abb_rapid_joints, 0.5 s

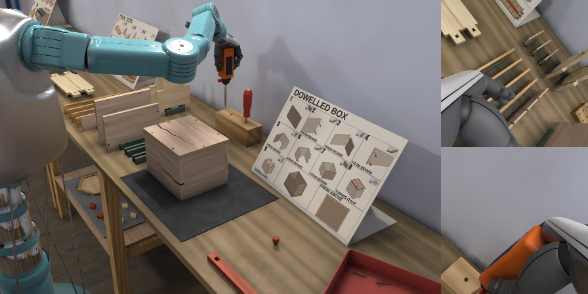R joints 71 67 -54 82 55 -71 44, 560 -521 267, 6 3 -100, 86 -52 4, 34, tips 25 21 124, 20 72 125, 4 70 124. L joints 91 46 -96 116 75 -44 129, 461 35 251, -10 -89 -44, -71 -24 66, 96, tips 15 12 123, 21 -104 125, 4 -106 125. Torso joints 402. Base. Camera -823 -936 739, 84 26 -48, 31 -95 1
T_ROB_R: MoveAbsJ [70.7,67.5,-54.3,82.4,55.0,-71.5,44.3], vmax, fine, tool0;
T_ROB_R: g_MoveTo 34.3;
T_ROB_R: Set_thumb [24.5,21.3,124.2];
T_ROB_R: Set_index [20.3,71.7,125.2];
T_ROB_R: Set_middle [4.4,69.5,124.1];
T_ROB_L: MoveAbsJ [91.5,46.4,-95.5,115.7,75.2,-43.6,129.3], vmax, fine, tool0;
T_ROB_L: g_MoveTo 96.0;
T_ROB_L: Set_thumb [15.5,12.2,123.0];
T_ROB_L: Set_index [21.4,-104.4,124.7];
T_ROB_L: Set_middle [4.1,-106.3,125.4];
Set_torso [401.6];
Set_base [0.0,0.0,0.0];

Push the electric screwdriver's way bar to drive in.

T_ROB_R: MoveAbsJ [70.8,67.4,-54.3,82.3,55.0,-71.6,44.3], vmax, fine, tool0;
T_ROB_R: g_MoveTo 19.4;
T_ROB_R: Set_thumb [24.5,57.3,110.2];
T_ROB_R: Set_index [20.5,46.8,117.0];
T_ROB_R: Set_middle [4.2,60.1,121.0];
T_ROB_L: MoveAbsJ [91.4,46.4,-95.5,115.5,75.4,-43.5,129.1], vmax, fine, tool0;
T_ROB_L: g_MoveTo 95.9;
T_ROB_L: Set_thumb [15.8,12.0,123.5];
T_ROB_L: Set_index [21.4,-105.7,124.6];
T_ROB_L: Set_middle [4.0,-106.8,125.4];
Set_base [4.7,-3.2,1.6];
